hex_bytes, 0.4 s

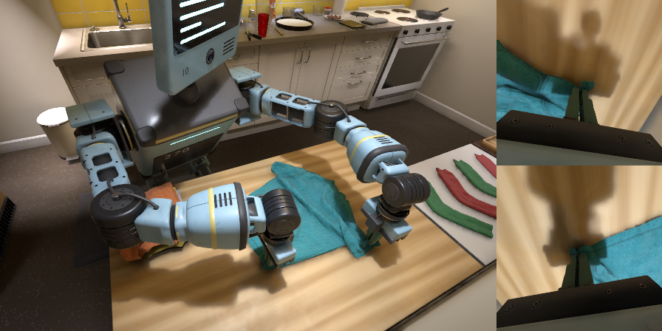R 81 616 306, 0 100 1, -42 -1 91, 3. L 371 612 370, 1 100 0, 36 0 -93, 4. Base. Camera 648, 3 68 73, 100 -4 0

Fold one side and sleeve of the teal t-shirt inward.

89786E82A7FC80B8A2F26800800800800800800FFF800800800
